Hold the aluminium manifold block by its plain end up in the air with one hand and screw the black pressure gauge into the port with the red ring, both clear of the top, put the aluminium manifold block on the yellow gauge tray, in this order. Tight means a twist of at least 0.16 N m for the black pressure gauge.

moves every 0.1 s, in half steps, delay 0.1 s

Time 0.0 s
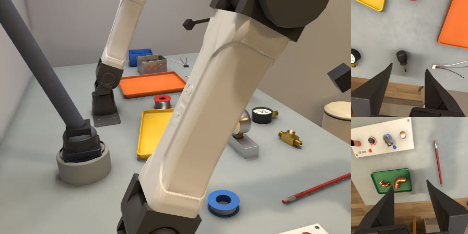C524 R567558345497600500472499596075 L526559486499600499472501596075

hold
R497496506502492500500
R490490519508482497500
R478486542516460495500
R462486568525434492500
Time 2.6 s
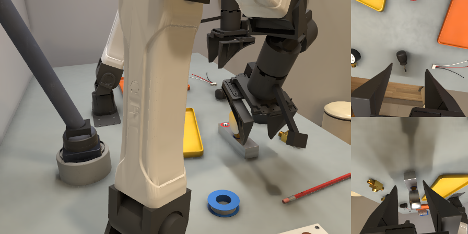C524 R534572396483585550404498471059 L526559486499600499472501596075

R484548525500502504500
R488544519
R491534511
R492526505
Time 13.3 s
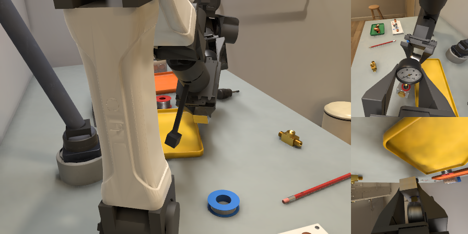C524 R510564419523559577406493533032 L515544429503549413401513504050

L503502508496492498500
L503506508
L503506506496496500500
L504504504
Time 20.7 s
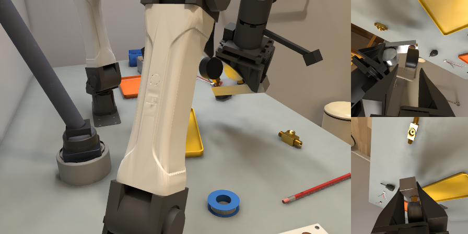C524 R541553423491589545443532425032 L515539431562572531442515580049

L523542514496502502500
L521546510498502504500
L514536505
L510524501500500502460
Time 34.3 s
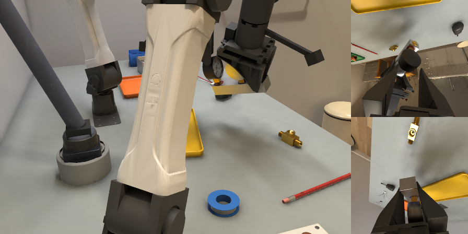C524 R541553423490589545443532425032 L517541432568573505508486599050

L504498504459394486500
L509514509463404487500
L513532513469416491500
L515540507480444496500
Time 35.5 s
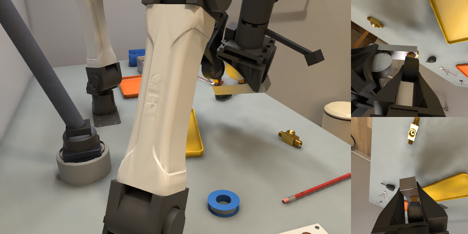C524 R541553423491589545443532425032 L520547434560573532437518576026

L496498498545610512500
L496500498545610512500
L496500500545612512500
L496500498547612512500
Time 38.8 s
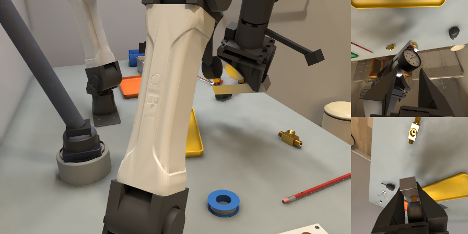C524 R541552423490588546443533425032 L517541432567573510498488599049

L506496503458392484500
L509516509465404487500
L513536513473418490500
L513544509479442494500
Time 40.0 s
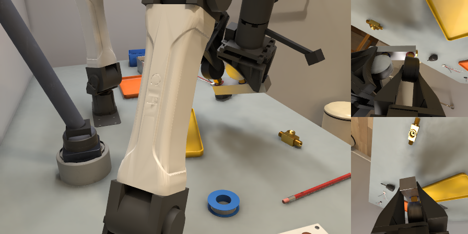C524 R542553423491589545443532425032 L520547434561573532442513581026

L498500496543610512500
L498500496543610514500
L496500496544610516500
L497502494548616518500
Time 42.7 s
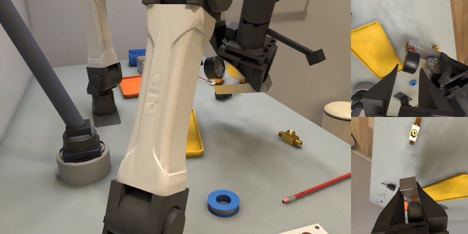C524 R542552423491588546443533425032 L517542431523595480589471465050

L498498502456392482500
L502500502454390482500
L502498502454390480500
L504498502454392480500
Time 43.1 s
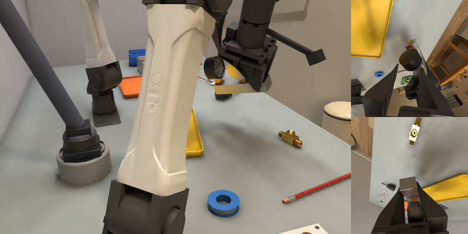C524 R542552423491588546443533425032 L517541431545587478587462530050

L504502502454390482500
L506506501456388484500
L504502502456388484500
L504496502456388484500
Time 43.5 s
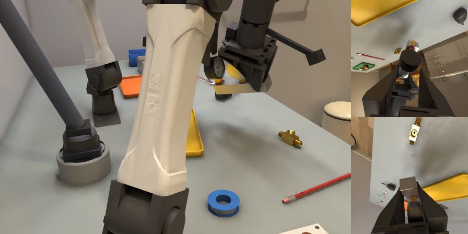C524 R542552423491588546443533425032 L518541432566575499527477593050

L504492504456392484500
L506496503458394482500
L511514507465404485500
L515532511471420489500
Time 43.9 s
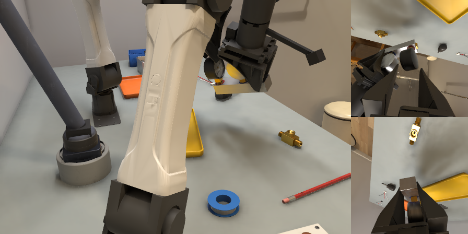C524 R542552423491588546443533425032 L519541433564572527453508588050

L515540509479444494500
L513536507488466497460
L507522505494484499460
L502508504498496500461
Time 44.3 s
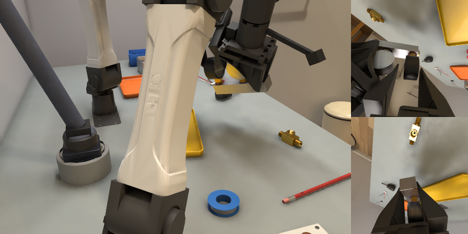C524 R542552423491588546443533425032 L521546434554574540424524560039

L500502498504514502500
L498502498512536503500
L498502500525566508500
L498500502537590513500
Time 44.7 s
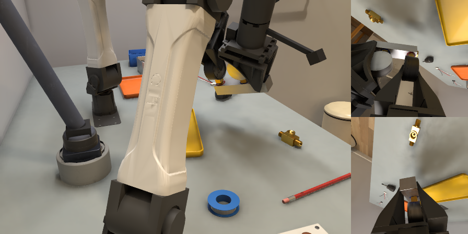C524 R542552423492589545443533425032 L521547434557573537429521567027

L496500498543604514500
L496502498546612516500
L496502498546612516500
L496502498546612516500
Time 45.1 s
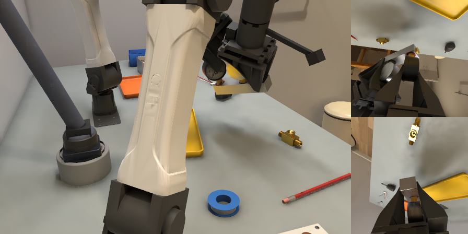C524 R542552423491589546443533425032 L521547433568572515484495599027

L496504496550616518500
L498506496552616518500
L498504496550614518500
L498504498550612518500
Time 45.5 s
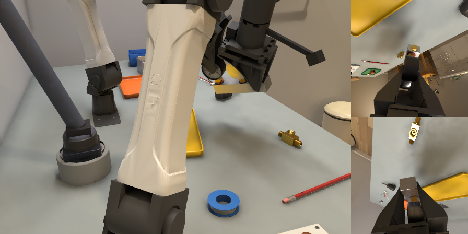C524 R542552423490588546443533425032 L521547432561578487556469577027

L500504500548610518500
L500506500550616518500
L498506500550618520500
L500504500546608518500
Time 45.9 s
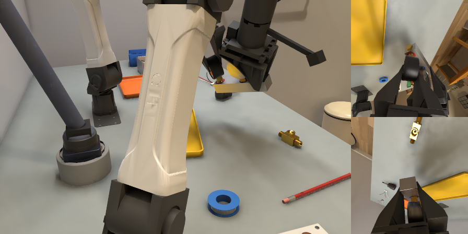C524 R542552423490588547443534425032 L520547432537590476593464507027

L502502498535584513500
L504502500525558508523
L504504498514532505500
hold
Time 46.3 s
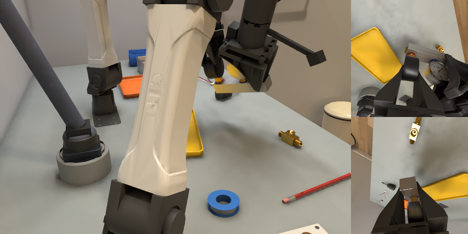C524 R542552423490588547443533425032 L519547432516597484581478447035

L504500498
hold
hold
L499478494496494496500
L493462493489484493500
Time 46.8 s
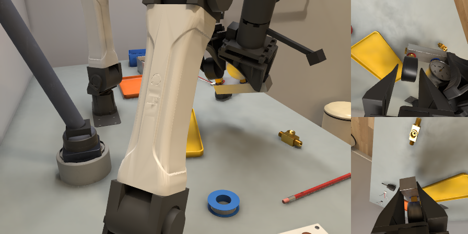C524 R542552423491588546443533425032 L519548432514598485579480442049

L490456495481460490500
L488462497473438488500
L494472497464416483500
L498486496458402482500
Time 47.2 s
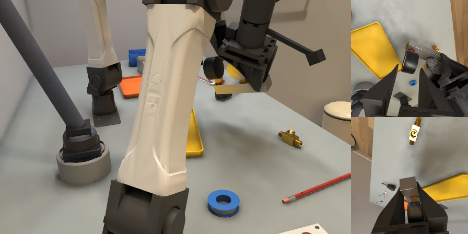C524 R542552423491588546443533425032 L518542432523595480590472466050

L500498498454392482500
L502500500452390482500
L502498502452390482500
L502496502454392482500
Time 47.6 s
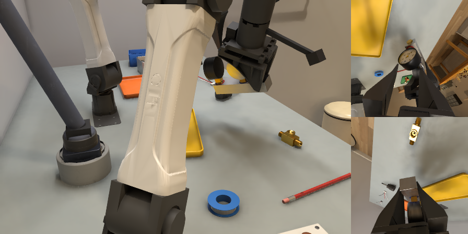C524 R542552423491588546443533425032 L518540431545586477587462531050

L504500502456390484500
L504506502457390486500
L506502501457390486500
L506500501456388484500
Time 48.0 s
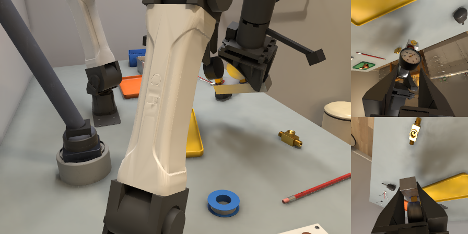C524 R542552423491588546443533425032 L518540432566575498527478594050

L504498502457392486500
L506498503459396486500
L511510509463404487500
L515528513471418489500
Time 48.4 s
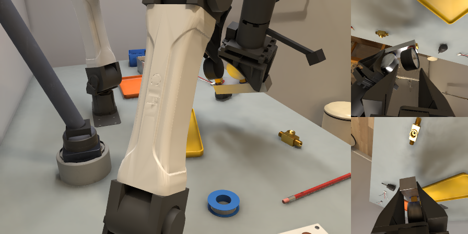C524 R542552423491588546443533425032 L519541433564572526454508589050

L513540511479444494500
L513538509488464497460
L507522505494484499460
L502508502498496500460
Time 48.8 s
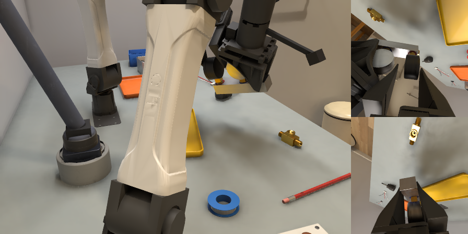C524 R542552423491588546443533425032 L522546434554575539424524560041

L502500496504516500500
L499500494512536503500
L500500496525566506500
L500500498535590509500
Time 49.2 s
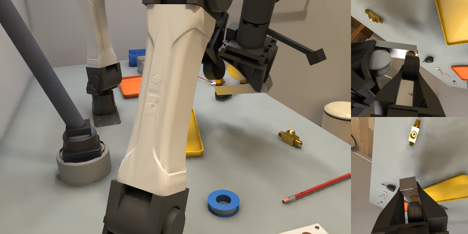C524 R542552422492589545443533425032 L521547434557574537429521567027

L498502496541604512500
L498502496543610514500
L496502496543610514500
L494504497547612514500
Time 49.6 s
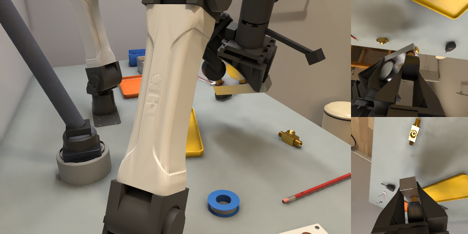C524 R542552423491589545443533425032 L522547434568572514484496599027

L493506493554620517500
L495508494554622517500
L496506496550616518500
L496506498550614518500
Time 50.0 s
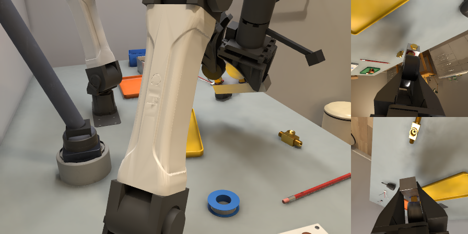C524 R542552423490588546443533425032 L521547433562578487555470578027

L496504500550612518500
L494506501554622517500
L494508499554622517500
L498506500548610516500
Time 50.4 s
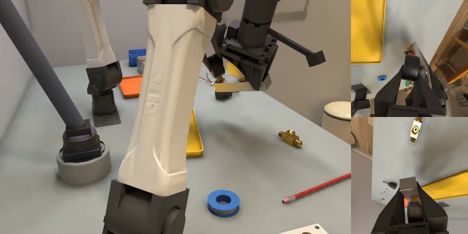C524 R542552424489587548442534426032 L521547432542587475591463521027

L500502500539586513500
L502502502529560510523
L504502500518532504500
L506502499
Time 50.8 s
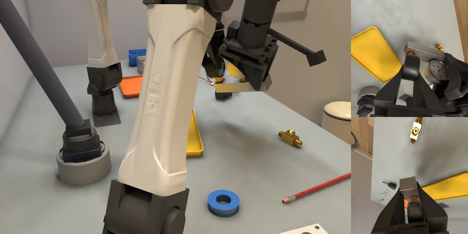C524 R542552424490587548443534426032 L519547432517597481583476450026

hold
hold
hold
L497482494496496496500
L493466491489486493500
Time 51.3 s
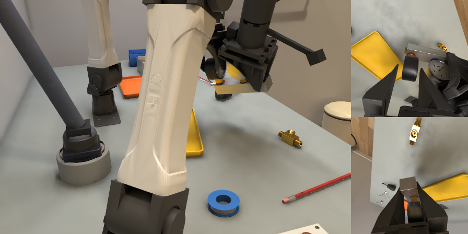C524 R542552423491588546443533425032 L519548432514598485579480442049

L489460493481462488500
L488462495475438486500
L492474499464416483500
L498490500458402484500
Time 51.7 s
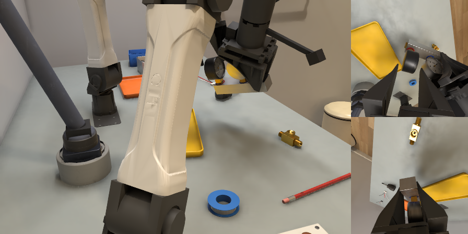C524 R542552423491588546443533425032 L518542431523595479589470465050

L500498502454394484500
L502498500452392484500
L502498502452392484500
L502498502454390484500
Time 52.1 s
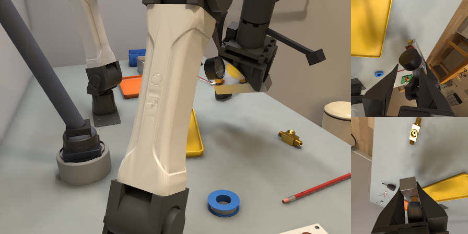C524 R542552423491588546443533425032 L518541432549584478584462540050

L504502502456390484500
L506506501456390484500
L506502503454390484500
L506496501454390484500
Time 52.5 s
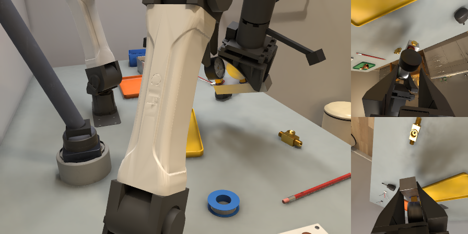C524 R542552423491588546443533425032 L518541432567575498528478594050

L504496502457392486500
L506498503459394486500
L511512509463404487500
L517528513467418489500
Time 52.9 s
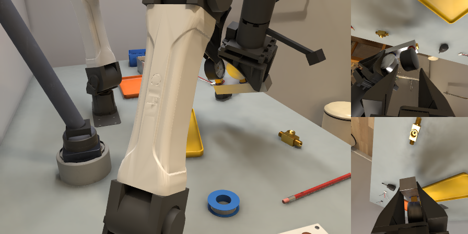C524 R542552423491588546443533425032 L519541433565572526455508589050

L515540509477442494500
L513538509488464497460
L507522505496484498460
L502506504500496500461
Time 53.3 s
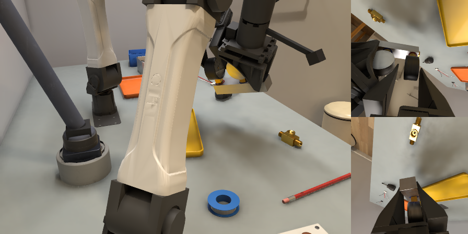C524 R542552423491588546443533425032 L522547434555575538424525560039

L502500500506516501500
L500500498514536503500
L500498498525566506500
L500498500537590509500
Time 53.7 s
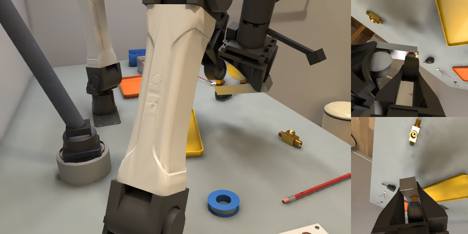C524 R542552423492589546443533425032 L522547434557574536430522568027

L498498498543606510500
L498498496545608512500
L498498496545610512500
L496500496547612514500
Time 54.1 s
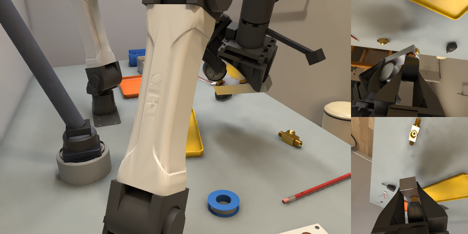C524 R542552423492589545443533425032 L522547433568571516477499597026

L496502496551618514500
L498504496552616516500
L500502496550614516500
L500500498550612516500
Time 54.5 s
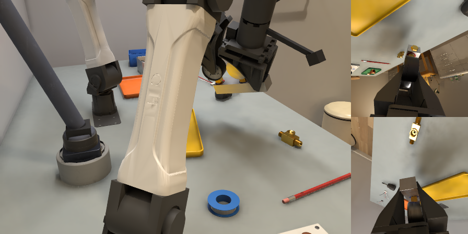C524 R542552423490588547443533425032 L521548433561578486556470577026

L500500498547610514500
L500504498552618516500
L502504498550618516500
L504504500545610514500
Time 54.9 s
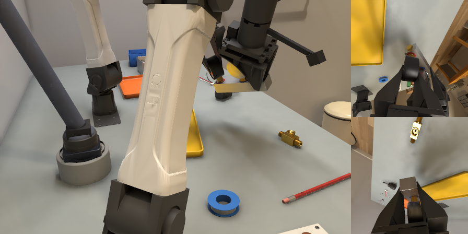C524 R542552423490587547442534426032 L520548433537590475593464508027

L504502498537586511500
L506502497527558508523
L508502497514532503500
hold
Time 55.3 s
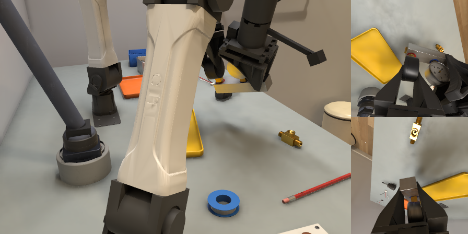C524 R542552423490588547443534425032 L519548433517597482583476449026

hold
hold
hold
hold
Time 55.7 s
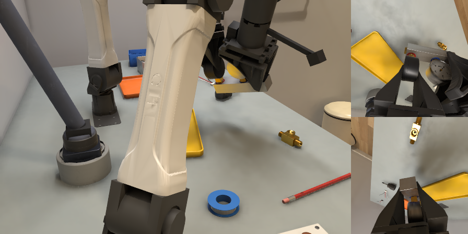C524 R542552423490588547443533425032 L519548433514598483578479441031

hold
hold
hold
L504486496502494500500
L497470492500482500500
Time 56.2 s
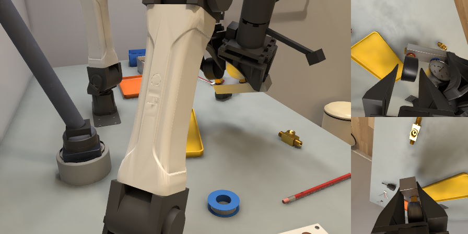C524 R542552423491588546443533425032 L519548433514598484578479442049

L491458493488460495500
L488462495477438488500
L492472499466414483500
L498484498460402479500
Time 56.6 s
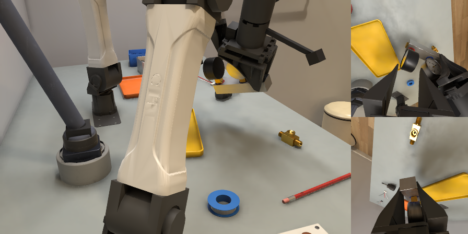C524 R542552423491588546443533425032 L518541432524595480591471472049

L500494500456392480500
L502498500454390482500
L502498500454392482500
L504498502456390482500
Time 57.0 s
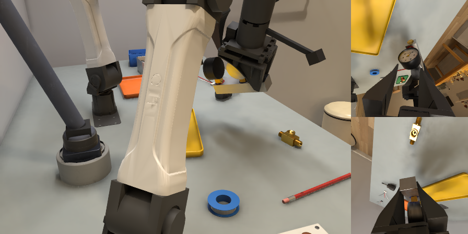C524 R542552423491588546443533425032 L518540432550584480580464548049

L504502504458388482500
L504506504458390484500
L504502504458390482500
L504494504458390482500
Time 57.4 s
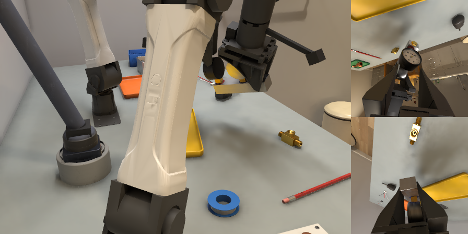C524 R542552423491588546443533425032 L519541432566575502519481596049

L504496504458390484500
L506498503458392484500
L509516509465402487500
L513534513473418490500
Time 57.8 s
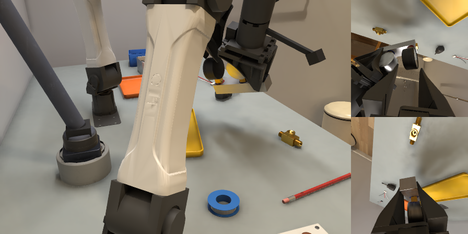C524 R542552423491588546443533425032 L519541433562573530447510585049

L515542511481442494500
L515532507488464495460
L508516505494484497460
L504504502498496498464
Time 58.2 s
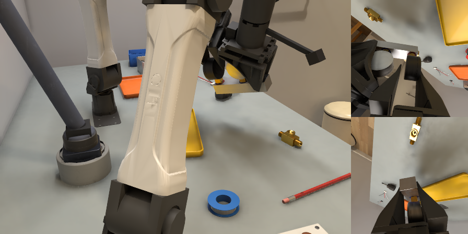C524 R542552423491589546443533425032 L521547435552575540423521560028

L504500496504516500500
L501500494512536501500
L502500496523566506500
L502500498533590511500
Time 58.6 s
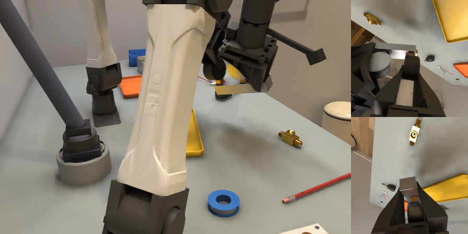C524 R542552423492589546443533425032 L521547435557574536433517572027

L497500494539606515500
L496500496541610514500
L496502496544612516500
L493502495548618518500
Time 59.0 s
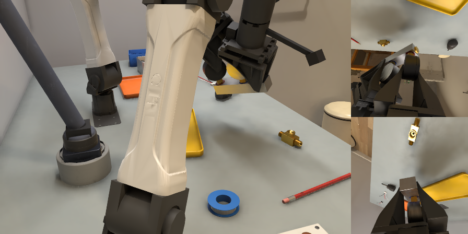C524 R542552423491589546442533425032 L522547434567572515483495598027

L491506489554626519500
L491510489554626521500
L494508497552620520500
L496506500550616520500
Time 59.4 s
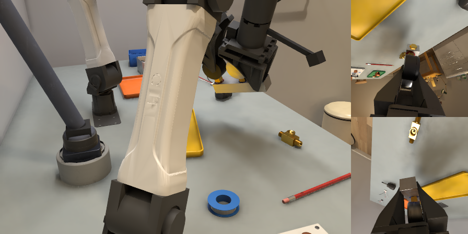C524 R542552423489588547443533425032 L521547432558580485563467570027

L496506502548616520500
L494510499554624521500
L494514497554626519500
L496510498548614518500
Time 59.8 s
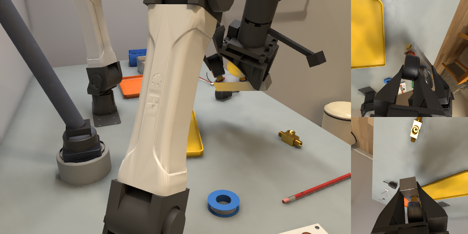C524 R542552424490587549442534426032 L520547433532591476594466498027

L498506500537588515500
L500504500527558512523
L502504500517532507500
hold
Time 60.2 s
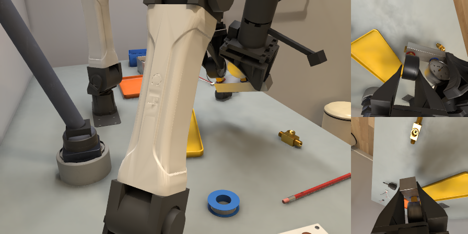C524 R542552423491588547442534426032 L520547432513598484580480443044

hold
L506498497502502498500
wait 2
L501486494497494494500
L495472492491484491500
